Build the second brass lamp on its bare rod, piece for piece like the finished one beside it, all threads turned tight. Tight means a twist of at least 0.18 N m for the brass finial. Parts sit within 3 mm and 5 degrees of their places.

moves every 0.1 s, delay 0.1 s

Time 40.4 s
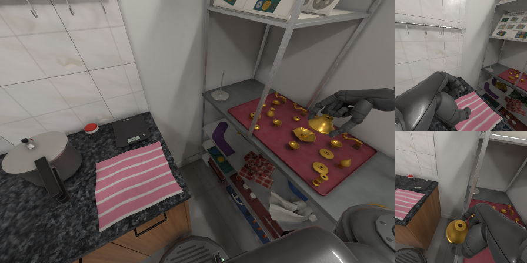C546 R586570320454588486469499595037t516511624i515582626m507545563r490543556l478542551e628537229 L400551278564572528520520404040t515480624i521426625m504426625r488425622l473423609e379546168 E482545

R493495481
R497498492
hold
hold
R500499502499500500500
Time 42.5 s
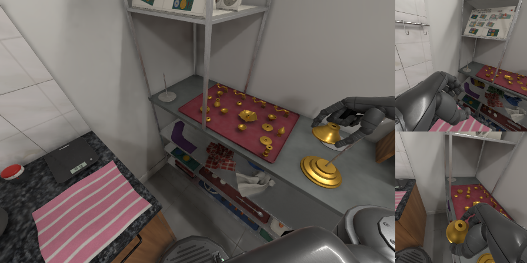C546 R585569315453587486470499595037t516511624i515582626m507545563r490543556l478542551e626537219 L400551278564572528520520404040t515480624i521426625m504426625r488425622l473423609e377546171 E482545

B503497419
B503497419
B502496422
B502496425
B502497428
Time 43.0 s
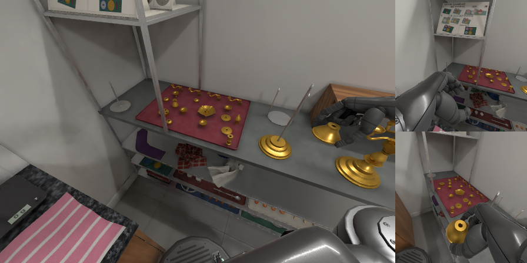C546 R585569315453587486470499595037t516511624i515582626m507545563r490543556l478542551e626537220 L400551278564571528520520404040t515480624i521426625m504426625r488425622l473423609e377546171 E482545

B502498434
B502498440
B502498447
B502498453
B501498462
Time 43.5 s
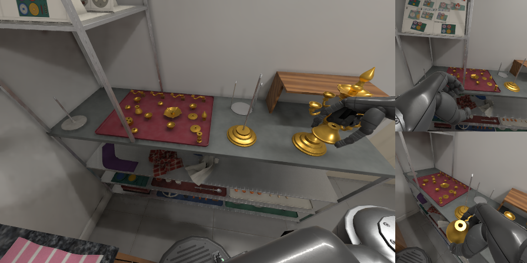C546 R585569315453587486470499595037t516511624i515582626m507545563r490543556l478542551e626537221 L400551278564572528520520404040t515480624i521426625m504426625r488425622l473423609e378546170 E482545

B501499471
B501499480
B500500489
hold
hold
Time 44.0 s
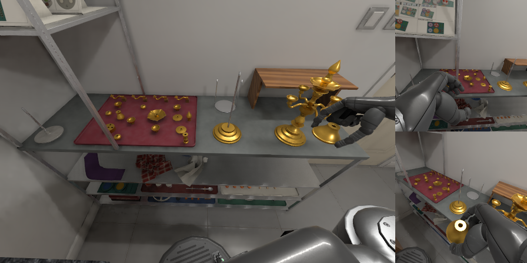C546 R585569315453587486470499595037t516511624i515582626m507545563r490543556l478542551e626537223 L400551278564572528520520404040t515480624i521426625m504426625r488425622l473423609e379546167 E482545

hold
hold
hold
R496497506500502500500
R492495512500504500500
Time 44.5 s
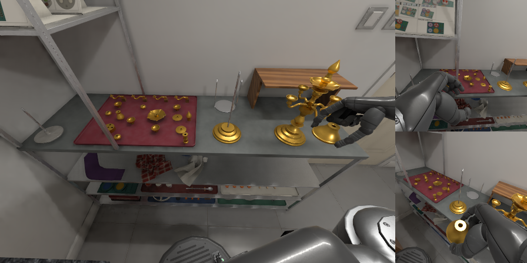C546 R585569315453587486471499596037t516511624i515582626m507545563r490543556l478542551e626537224 L400551278564572528520520404040t515480624i521426625m504426625r488425622l473423609e379546167 E482545

R485492523500507500500
R480490532500511500500
R475488539500514500500
R473486542500515500500
R472485543500515500500
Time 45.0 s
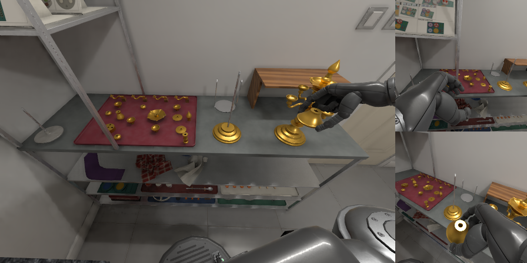C546 R575565330452587495488500599037t516511624i515582626m507545563r490543556l478542551e627528238 L400551278564572528520520404040t515480624i521426625m504426625r488425622l473423609e379546168 E482545

R472485543501515500500e491469539
R472485543501516500500
R472485543501516500500
R472484544501516500500e472458540
R473485543500515500500e463454537
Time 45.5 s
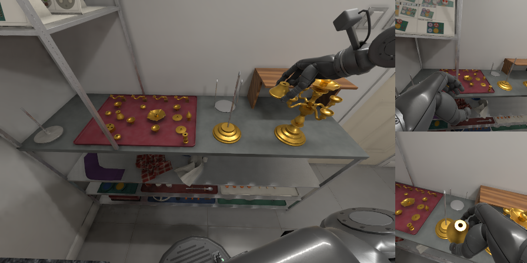C546 R561558353452588508516500599037t516511624i515582626m507545563r490543556l478542551e619509260 L400551278564572528520520404040t515480624i521426625m504426625r488425622l473423609e379546167 E482545

R473487541500514500500e460460535
R475490538501513500500e466474534
R478495534501512500500e475487533
R481500530501511500500e480495532
R483504528501510500500e482500531
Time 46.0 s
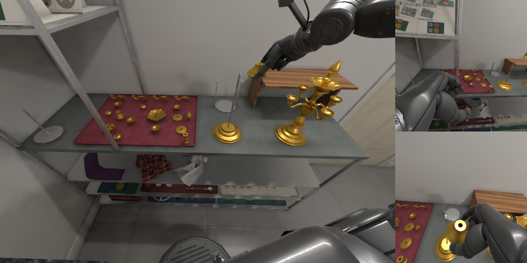C546 R548553372456588518538500592037t516511624i515582626m507545563r490543556l478542551e603497278 L400551277564572528520520404040t515480624i521426625m504426625r488425622l473423609e380546167 E482545

R484504527501509500500e483503531
R486503523501507500500e488505526
R490502516501505500500e493506518
R496500508500503500500e497504509
hold
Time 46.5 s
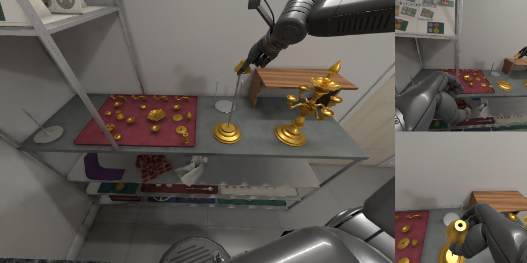C546 R541556384459588525550499587037t516511624i515582626m507545563r490543556l478542551e598500290 L400551277564572528520520404040t515480624i521426625m504426625r488425622l473423609e380546166 E482545

hold
hold
hold
hold
R498501501
R497503502e502505504
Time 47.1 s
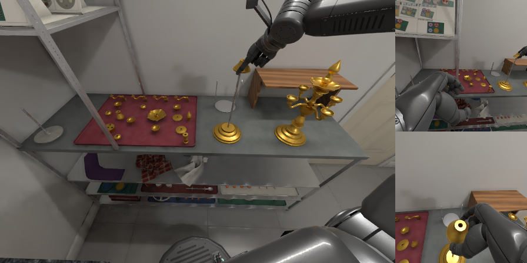C546 R541556384459588525550499586037t516511624i515582626m507545563r490543556l478542551e597500290 L400551277564572528520520404040t515480624i521426625m504426625r488425622l473423609e379546167 E482545

R498504502e505509505
R500505502e505508504
R500505501e503505502
R500505500
R500505500500500500500
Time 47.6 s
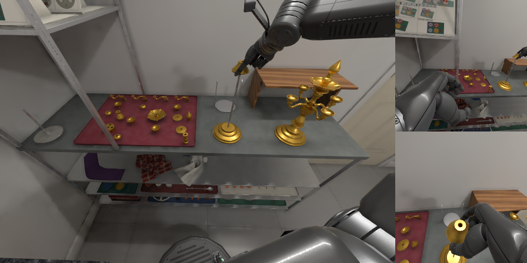C546 R540557384459588525550499586037t517512624i515582625m507545563r490543556l478542551e599502292 L400551277564572528520520404040t515480624i521426625m504426625r488425622l473423609e379546167 E482545

hold
hold
R500501501
R500498501
R500495501
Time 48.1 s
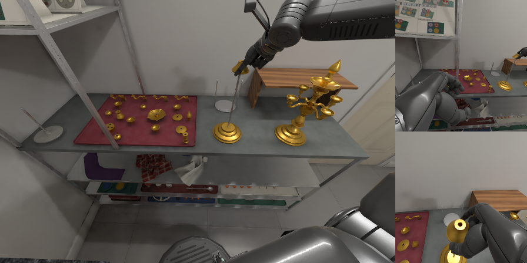C546 R540557384459587525550499586036t517512624i515583625m507545563r490543556l478542551e599502292 L400551277564571528520520404040t515480624i521426625m504426625r488425622l473423609e379546167 E482545

R500492501
R500493501
hold
hold
hold
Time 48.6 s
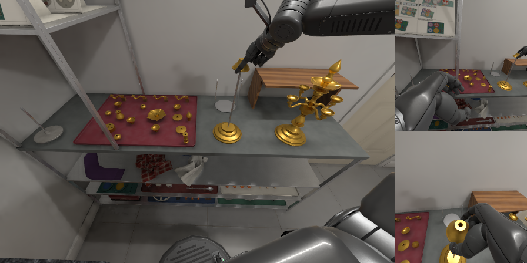C546 R540555384459588525550499586037t517512624i515582625m507545563r490543556l478542551e599502291 L400551277564572528520520404040t515480624i521426625m504426625r488425622l473423609e379546167 E482545

Rt500526496
hold
R501499500
hold
R501499501
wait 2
R500502499500500501500
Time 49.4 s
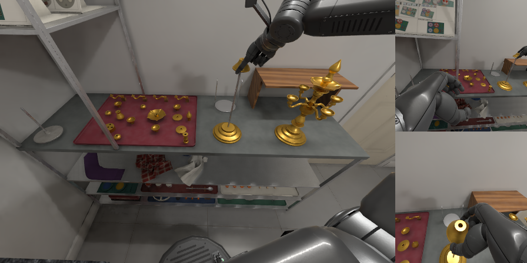C546 R541555384459588525550499586037t515511625i515582625m507545563r490543556l478542551e599502291 L400551277564572528520520404040t515480624i521426625m504426625r488425622l473423609e379546167 E482545

R499504498
R500505499
R500504500
R500505500499500500500
R500505500
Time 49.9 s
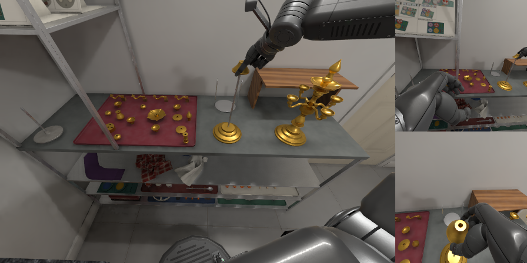C546 R540557384458587525550499586037t515511625i515582625m507545563r490543556l478542551e599503292 L400551277564572528520520404040t515480624i521426625m504426625r488425622l473423609e379546167 E482545

Rt503527495
hold
R500499501
hold
R500500501
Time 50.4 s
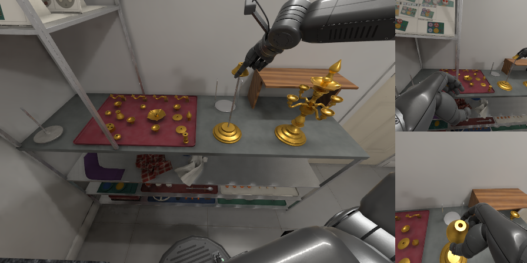C546 R540559383458587524550500586037t516511625i515582625m507545563r490543556l478542551e599503292 L400551277564572528520520404040t515480624i521426625m504426625r488425622l473423609e379546167 E482545

R500506501
R500515501
R501527501
R501537501
R500543501
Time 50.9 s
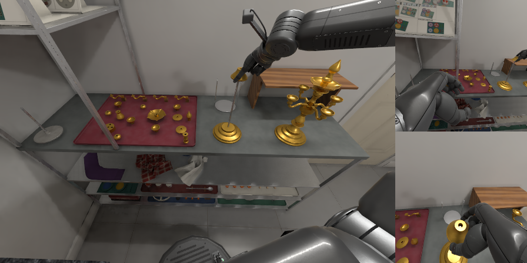C546 R540567383458587524550500587037t516511625i515582625m507545563r490543556l478542551e600505295 L400551277564571528520520404040t515480624i521426625m504426625r488425622l473423609e379546167 E482545

R500545501
R501546501
R501546501
R500546501
R500545501
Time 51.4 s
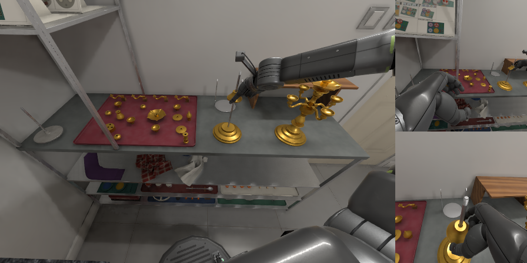C546 R540592383458588524550500587037t516511625i515582625m507545563r490543556l478542551e599515304 L400551277564572528520520404040t515480624i521426625m504426625r488425622l473423609e379546167 E482545

R501545501
R501545501
R501545501
R500544501
R500538501e494522513
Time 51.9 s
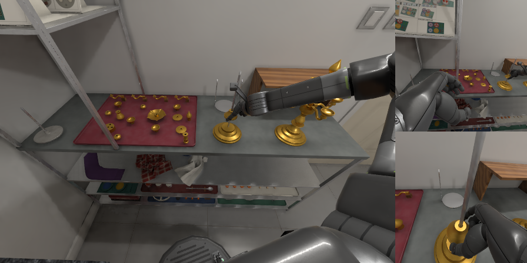C546 R540616383458588524550500587037t516511625i515582625m507545563r490543556l478542551e598530313 L400551277564572528520520404040t515480624i521426625m504426625r488425622l473423609e379546167 E482545

R500530501e495519510
R500520501e496514507
R501512501t502521497i502480497e497507504
R500505501t501507500i501493500
Rt500499500i500501500
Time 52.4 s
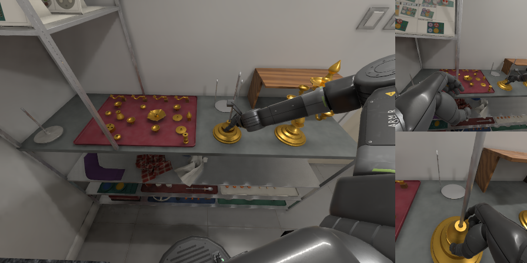C546 R540629384458587524550500587038t516511624i515582625m507545563r490543556l478542551e596536316 L400551277564572528520520404040t515480624i521426625m504426625r488425622l473423609e379546167 E482545

Rt500499500i500502500
Rt500499500i500502500
Rt500499500i500502500
Rt500495500i500505500m500500502r500499501l500499501
Rt500494500i500506500m500499506r500500503l500500503
Rt499496500r500500504l500499504
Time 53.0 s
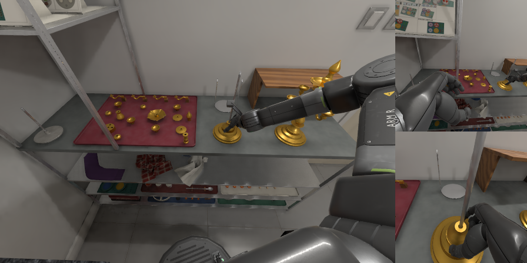C546 R540629384458587524550500586045t516506625i515587625m507545564r490542557l478542551e596536316 L400551277564572528520520404040t515480624i521426625m504426625r488425622l473423609e379546167 E482545

Rm500500506r500499503l501498506
Rm500500506r500497504
Rr500498504l500499502
Rr500499505l500500502
Rr500500502
